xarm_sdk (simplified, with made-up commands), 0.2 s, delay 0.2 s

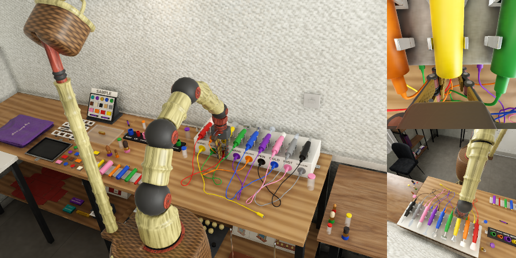R 696 49 57, 1 1 -100, 4 -100 -1, 23. Base. Camera -702 -671 1319, 70 44 -57, 46 -88 -11
arm.set_servo_cartesian([695.5, 48.9, 57.2, -179.5, -0.6, 2.1])
arm.set_gripper_position(145)
base.move(0.0, 0.0, 0.0)

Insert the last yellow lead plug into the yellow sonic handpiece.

arm.set_servo_cartesian([688.3, 50.1, 81.4, -179.5, -0.6, 2.1])
arm.set_gripper_position(144)
base.move(0.1, 0.0, 0.0)
